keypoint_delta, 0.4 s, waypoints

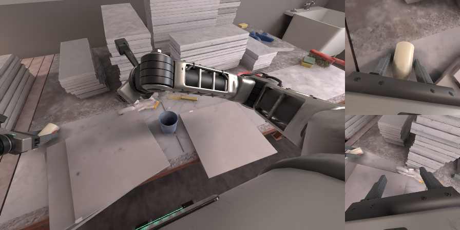R -141 280 334, -53 64 56, 58 -21 79, 84. L -533 490 284, 14 71 69, 98 0 -21, 58. Base. Head -21 52. Camera 1310, 0 78 62, 100 0 0

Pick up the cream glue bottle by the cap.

R500500500500500500500500500 L500500500491499502510499498 B500500500
